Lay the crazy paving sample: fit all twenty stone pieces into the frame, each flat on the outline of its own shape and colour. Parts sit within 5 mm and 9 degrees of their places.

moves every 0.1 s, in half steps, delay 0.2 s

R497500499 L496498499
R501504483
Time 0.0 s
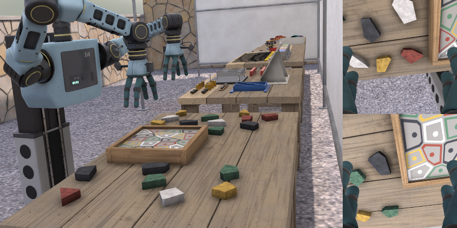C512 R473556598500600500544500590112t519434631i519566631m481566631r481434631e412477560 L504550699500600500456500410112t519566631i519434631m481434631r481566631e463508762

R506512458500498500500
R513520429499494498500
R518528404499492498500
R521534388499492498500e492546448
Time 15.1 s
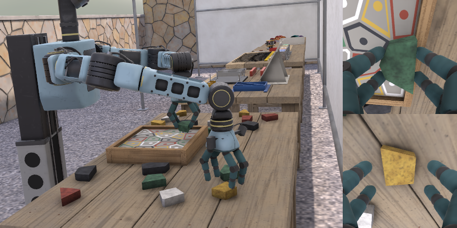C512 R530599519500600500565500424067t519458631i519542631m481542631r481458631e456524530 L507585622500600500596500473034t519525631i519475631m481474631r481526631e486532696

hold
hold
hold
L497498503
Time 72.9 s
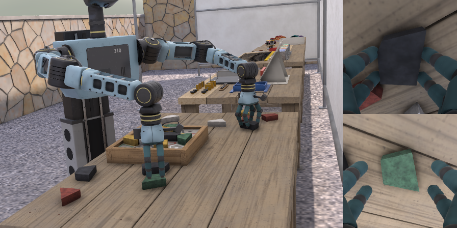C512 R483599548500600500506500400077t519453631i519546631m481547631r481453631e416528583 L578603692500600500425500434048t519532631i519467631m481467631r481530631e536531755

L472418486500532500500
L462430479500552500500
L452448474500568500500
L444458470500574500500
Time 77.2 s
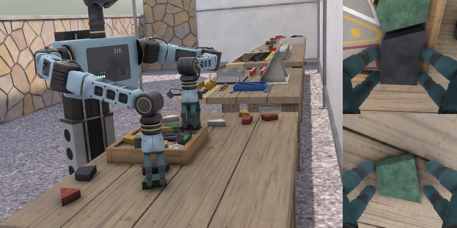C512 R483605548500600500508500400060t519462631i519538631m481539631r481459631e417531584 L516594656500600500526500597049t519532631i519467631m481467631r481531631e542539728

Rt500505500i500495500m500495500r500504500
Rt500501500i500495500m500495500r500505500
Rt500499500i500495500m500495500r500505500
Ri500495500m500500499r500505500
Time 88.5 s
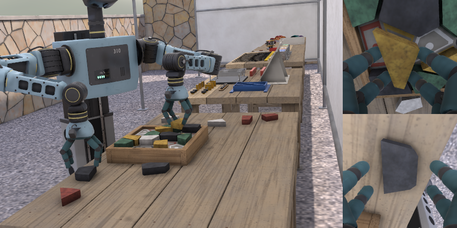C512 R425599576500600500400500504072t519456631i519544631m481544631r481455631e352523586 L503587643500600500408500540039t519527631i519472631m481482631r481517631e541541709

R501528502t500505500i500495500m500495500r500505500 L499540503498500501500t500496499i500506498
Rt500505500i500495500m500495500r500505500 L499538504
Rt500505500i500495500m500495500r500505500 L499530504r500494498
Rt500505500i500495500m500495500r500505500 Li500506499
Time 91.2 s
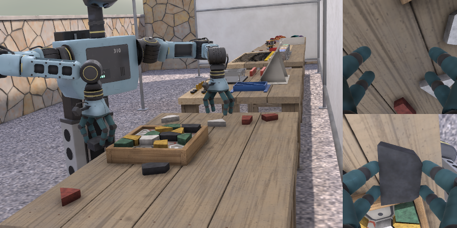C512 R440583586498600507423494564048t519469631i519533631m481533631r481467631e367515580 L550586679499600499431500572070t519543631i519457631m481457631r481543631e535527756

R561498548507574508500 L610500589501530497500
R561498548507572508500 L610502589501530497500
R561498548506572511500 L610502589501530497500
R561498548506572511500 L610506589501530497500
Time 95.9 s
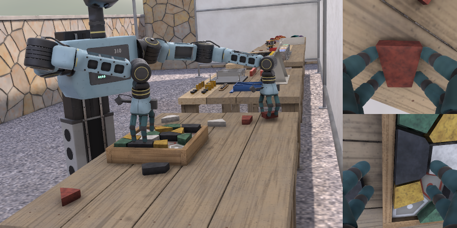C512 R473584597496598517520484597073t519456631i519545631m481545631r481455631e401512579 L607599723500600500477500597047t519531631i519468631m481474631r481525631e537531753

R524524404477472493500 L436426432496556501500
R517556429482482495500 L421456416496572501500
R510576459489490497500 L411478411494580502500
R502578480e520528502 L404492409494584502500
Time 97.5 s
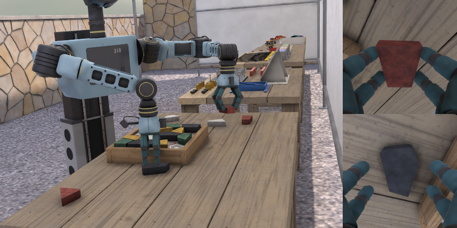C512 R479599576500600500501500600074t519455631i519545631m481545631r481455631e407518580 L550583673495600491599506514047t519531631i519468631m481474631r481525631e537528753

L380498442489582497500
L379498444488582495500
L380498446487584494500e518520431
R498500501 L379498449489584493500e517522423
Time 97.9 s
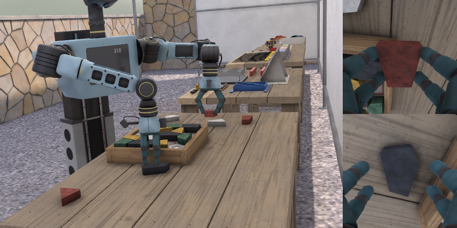C512 R479599576500600500501500600074t519455631i519545631m481545631r481455631e407518580 L530583663493599489594503466047t519531631i519468631m481474631r481525631e540532744

L377498451489582493500e515520415
L376498454487582494500
L375498458487580492500
L374496461487582492500
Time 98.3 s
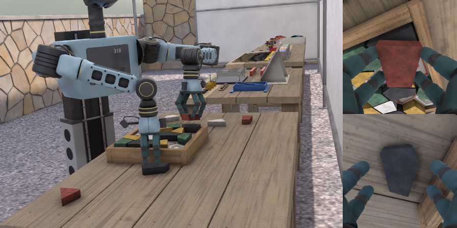C512 R479599576500600500501500600074t519455631i519545631m481545631r481455631e407518580 L510583654491599486567496426047t519531631i519468631m481474631r481525631e543536730

L373498465486582490500
L373498465486582490500
L374500469486580490500
L378500472486580490500
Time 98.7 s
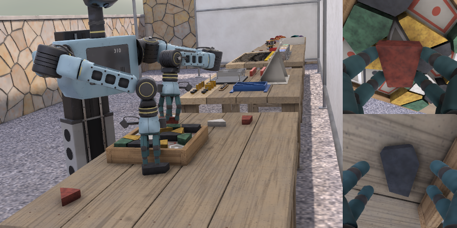C512 R479599576500600500501500600074t519455631i519545631m481545631r481455631e407518580 L489583647490598484525487404047t519531631i519468631m481474631r481525631e542540712

L390500479487570492500
L412502486489554493500
L441502492492532496500
L468502498
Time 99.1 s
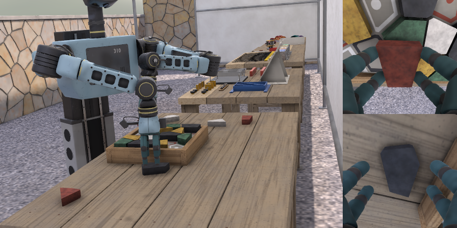C512 R479599576500600500501500600074t519455631i519545631m481545631r481455631e407518580 L469584642488598481481479404047t519531631i519468631m481474631r481525631e536542695

hold
hold
hold
hold
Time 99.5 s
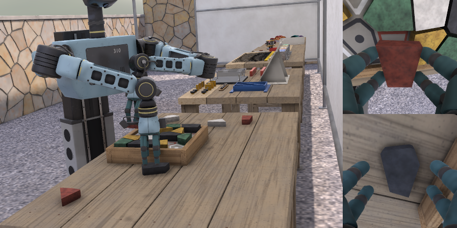C512 R479599576500600500501500600074t519455631i519545631m481545631r481455631e407518580 L464584641488597480471477407047t519531631i519468631m481474631r481525631e534542692

hold
L501498502
R501498502 L501500504
hold
L501500504500502500500
hold
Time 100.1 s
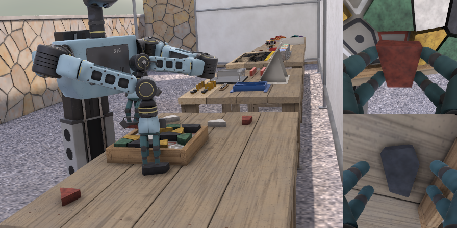C512 R479599576500600500501500600074t519455631i519545631m481545631r481455631e407518580 L464584642487597480471477407047t519531631i519468631m481474631r481525631e535542692

R499498503
hold
R499502503t500505500i500495500m500495500r500505500 Li500509498m500509498r500491498
R499522503 L498508501t500496499i500508498m500508498r500492498
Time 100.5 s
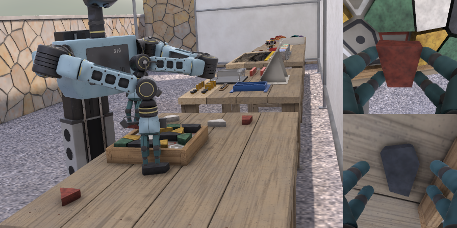C512 R479599576500600500501500600074t519455631i519545631m481545631r481455631e407518580 L464585642487597480471477407047t519531631i519468631m481474631r481525631e535542693

R497542503499502498500t500505500 L496520501499500498500i500507499m500507499r500493499
R497544503t500505500i500495500m500495500r500505500 L496530501t500497500i500506499m500506499r500494499
R499528503t500505500i500495500m500495500r500505500 L496536501
R499512503t500505500i500495500m500495500r500505500 L499532503i500505500m500506499
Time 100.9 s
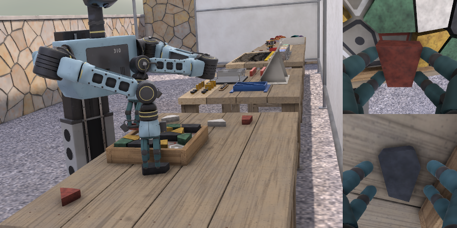C512 R479604576500600500502500600063t519461631i519540631m481540631r481460631e408521580 L464587641488597480471478407047t519531631i519468631m481474631r481526631e534543693

Rt500505500i500495500m500495500r500505500 L499526503
Rt500505500i500495500m500495500r500505500 L499516504m500505499r500494499
Rt500505500i500495500m500495500r500505500 Lt500497499i500505499
Rt500499500i500495500m500495500r500505500
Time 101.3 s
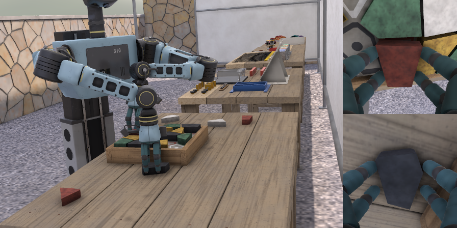C512 R479606576500600500502500600052t519466631i519535631m481535631r481466631e408521580 L464592642488597480470478407048t519531631i519467631m481474631r481526631e534546693

Ri500499500m500495500r500505500
Rm500495500r500505500 Lt500498500
Rm500495500r500505500
Rm500498500r500501500 L500500500t500499500i500502500m500503500r500497500
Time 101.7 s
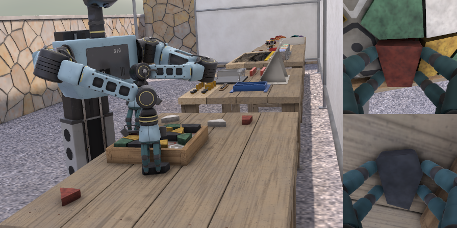C512 R479605576500600500502500600052t519466631i519533631m481530631r481470631e408521580 L464593642488597480470478407048t519531631i519467631m481474631r481526632e534546694

Rt500504500i500494499m500495499r500505499 L497500499t500499500i500499500m500499500r500499500
Rt500507499i500489498m500490497r500511497 L497498497t500502500i500498500m500498500r500502500
Rt500507499i500489498m500489497 Lt500504500i500496500m500496500r500504500
L498482501t500510500i500491500m500487500r500515500
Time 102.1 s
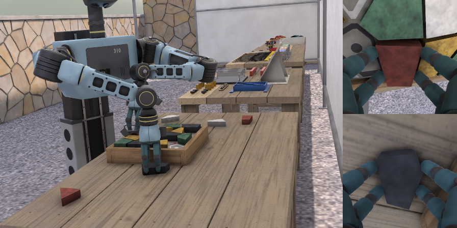C512 R479606576500600500502500600049t519467631i519532631m481528631r481471631e408521580 L463593641488597480470478407049t519531631i519466631m481472632r481526632e534546693

L501458504t500507500i500493500r500514499
Ri500490498 L522444510500498500500t500505500i500496500r500510499
L559448515503492501500m500496499
R498486501 L597466519505482503500
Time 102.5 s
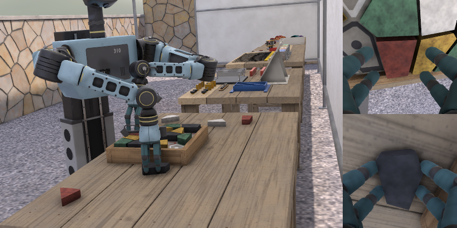C512 R479606576500600500502500600048t519467631i519532631m481528631r481472631e408521580 L464588641488597480471477407064t519540631i519459631m481461632r481539631e535543693

R499464503 L619482525508470504500
R500440506498498501500 L627492531509462503500
R499424515498494501500 L629498534509458503500
R495420525498478501500 L628500539509456503500
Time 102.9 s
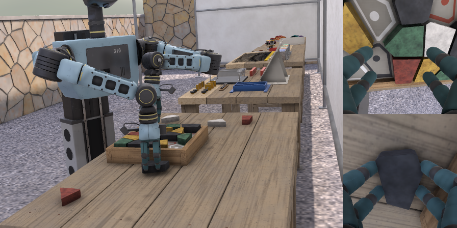C512 R479601576500600500501500600048t519467631i519532631m481528631r481472631e407519579 L482583645488598482485480403065t519540631i519459631m481460631r481540631e541539709

R495428535498456501500 L627500543509456503500
R493442544496436501500 L625498548511454503500
R492454553494424502500 L624500553511454501500
R492464559495420504500 L620500558511454501500
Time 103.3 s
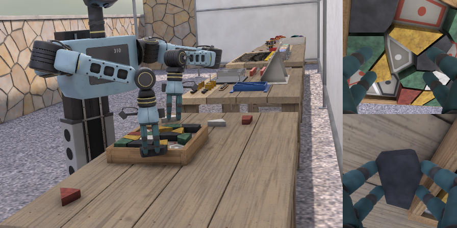C512 R479589581500600498481502598048t519467631i519532631m481528631r481472631e405514579 L504583651490598485510486402065t519540631i519459631m481460631r481540631e543536728

R489474564495418504500 L619500563511454501500
R490480566495418504500e511482507 L616498566509456501500
R490486568494418506500 L613498571509456501500
R491490570494420506500 L609498576508454499500
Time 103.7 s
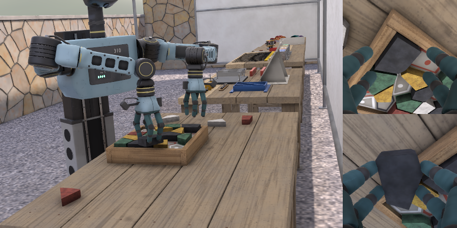C512 R478585591500600495438504578048t519467631i519532631m481528631r481472631e404511580 L524583661492599488536492407065t519540631i519459631m481460631r481540631e541532744

R489494571494420506500 L605500580510454499500
R488496569496420508500 L603500585510454499500
R488498569496418508500 L600502588510456499500
R488498569497418509500 L596502591508454499500
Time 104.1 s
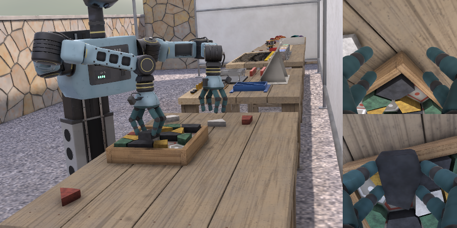C512 R476583603500600491409504541048t519467631i519532631m481528631r481472631e407509581 L543584674494599491559496420065t519540631i519459631m481460631r481540631e536528755

R488498569495418510500 L591506595508454498500
R488498569495420510500 L586506598508454498500
R488498569495420510500e535488518 L583510602508456498500
R488498569497420509500 L580514605508456498500
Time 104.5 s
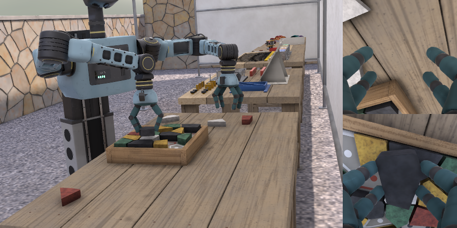C512 R475583614499599487400498494048t519467631i519532631m481528631r481472631e412508583 L560585690496600494579499438065t519540631i519459631m481460631r481540631e531524763

R488498569495420512500 L576520606507454496500
R488500569495420512500 L570528606507456496500
R490498568496420514500 L561540600507458496500e488500516
R488498569496420514500 L547550580507466496500
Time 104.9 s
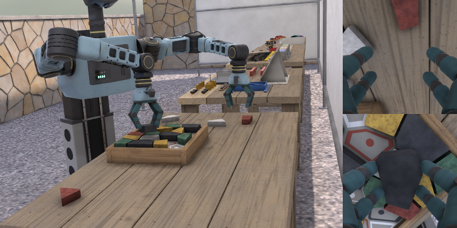C512 R474584626499599484414491450048t519467631i519532631m481528631r481472631e418506587 L573588708498600497592501461065t519540631i519459631m481460631r481540631e527521768

R488498569496420514500 L527558550505478496500
R488500569497420516500 L510552524
R488500567495420516500 L501532508
R488500567495420516500
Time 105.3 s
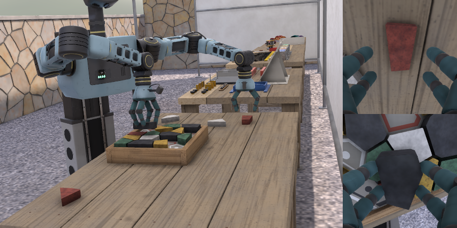C512 R472584637499598481447483417048t519467631i519532631m481528631r481472631e426506592 L580597719500600500597500475065t519540631i519459631m481460631r481540631e526521769

R488500569495420516500
R490500566497430516500
R490502560498448513500
R492502547501468508500
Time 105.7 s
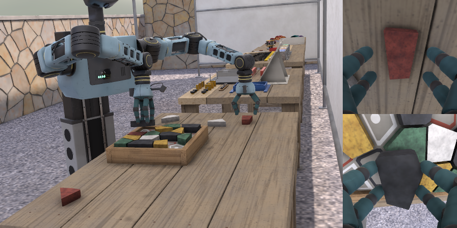C512 R471584648499597477491477403048t519467631i519532631m481528631r481472631e434506598 L580599719500600500597500476065t519540631i519459631m481460631r481540631e526522769

R492502528
hold
hold
hold
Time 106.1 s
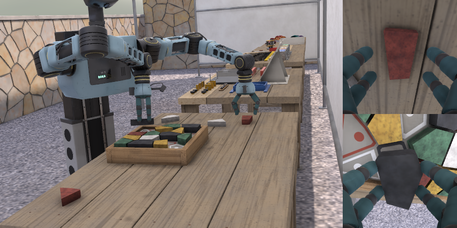C512 R470585654499597477506477403048t519467631i519532631m481528631r481472631e438507602 L580599719500600500597500475065t519540631i519459631m481460631r481540631e526522769

hold
hold
hold
R497498499
L496496499
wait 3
R497508499498498501500m500491498 L500522500t500495500i500505500m500505500r500495500
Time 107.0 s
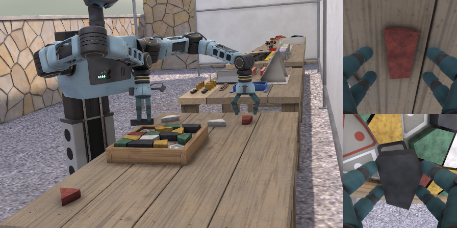C512 R470585654499597477506477403048t519467631i519532631m481528631r481472631e438507602 L580599719500600500597500475065t519540631i519459631m481460631r481540631e526522769

R497520499498496501500t500505499i500492498m500492498r500509498 L500542500
R498532501i500492499m500493499r500508499 L500544500t500495500i500505500m500505500r500495500
R498536501500496500500t500504500i500493499 L497530499t500495500i500505500m500505500r500495500
R498534501r500507499 Lt500495500i500505500m500505500r500495500
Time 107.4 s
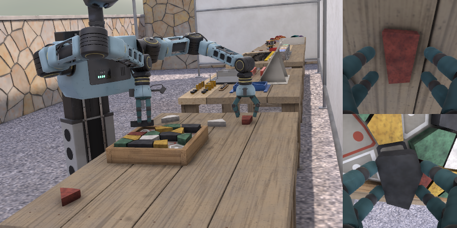C512 R470588654498597476507477403048t519467631i519532631m481528631r481472631e438508603 L580604719500600500597500475056t519536631i519463631m481464631r481536631e527523768

R496526499m500493499 Lt500495500i500505500m500505500r500495500
R496516501t500504499 Lt500495500i500505500m500505500r500495500
R496506501m500494499 Lt500495500i500505500m500505500r500495500
L498498501t500495500i500505500m500505500r500495500
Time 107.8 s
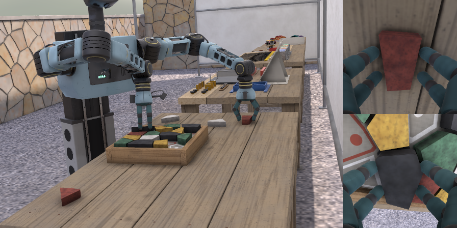C512 R470593654499597477509477403049t519467631i519532631m481528631r481471631e439511603 L580605719500600500597500475045t519530631i519468631m481469631r481531631e527523768

Ri500494499 Lt500500499i500505500m500505500r500495500
Lt500501500i500501500m500505500r500495500
Li500500499m500501500r500495500
R497500499t500502500i500497500m500497500r500504500 Li500501500r500499500
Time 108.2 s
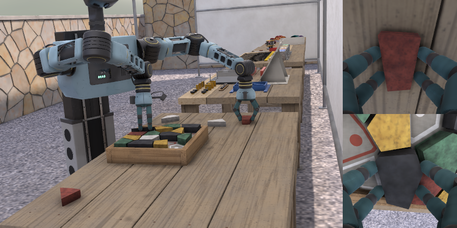C512 R470593654499597477509477403049t519467631i519532631m481528631r481471631e440511603 L580606719500600500597500475042t519529631i519471631m481474631r481526631e528523767

R497500497t500499500i500499500m500499500r500499500 Lt500496499i500507499m500506499r500495499
R497498497t500498500i500502500m500502500r500498500 Lt500493498i500512498m500511497r500490497
R496496495t500496500i500504500m500504500r500496500
R497482497t500490500i500510500m500514500r500487500 L498488501r500490497
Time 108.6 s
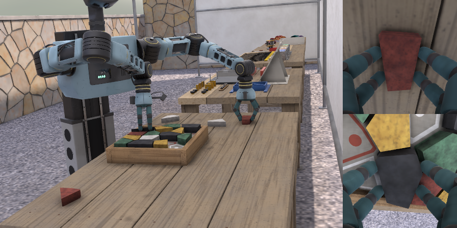C512 R470593654499597477509477403051t519466631i519532631m481528631r481470632e439511603 L580606719500600500597500475040t519528631i519472631m481475631r481525631e528523767

R496454501t500487500i500514500m500518500r500483500 L498468501
R493440492500506500500t500490500 L495438497
R485448473501516497500r500491499 L492410494
R478468452502534493500 L478396478
